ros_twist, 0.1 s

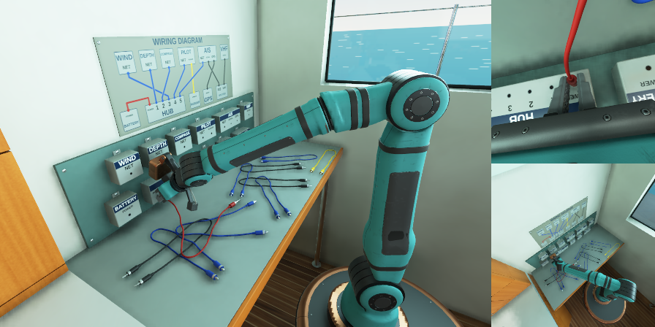R 731 226 64, 76 0 -65, 0 100 0, 14. Camera 107 696 531, 47 -76 -44, -86 -51 -4

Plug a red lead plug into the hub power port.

twist: {linear: {x: -0.007, y: 0.001, z: 0.001}, angular: {x: 0.00, y: 0.00, z: 0.00}}
gripper: {position: 0.000}
